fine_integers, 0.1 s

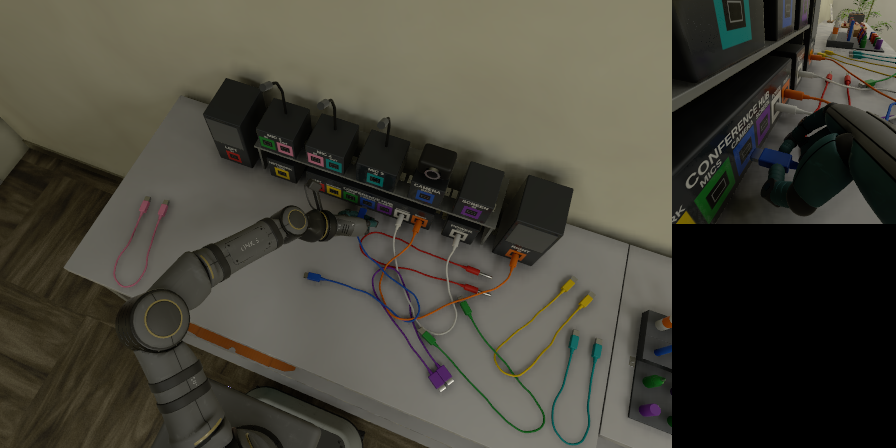R 616 -18 25, 68 -2 -74, -4 -100 0, 5, tips 14 26 90, 16 50 92, 5 38 52. Base. Camera 157 -150 1000, 39 17 -91, 37 -93 -1
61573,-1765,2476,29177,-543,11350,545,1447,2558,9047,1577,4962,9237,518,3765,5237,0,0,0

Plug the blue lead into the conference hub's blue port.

61876,-1735,2495,29120,-1198,11276,0,1556,3366,8677,1702,4065,8734,516,3767,5227,15,2,0
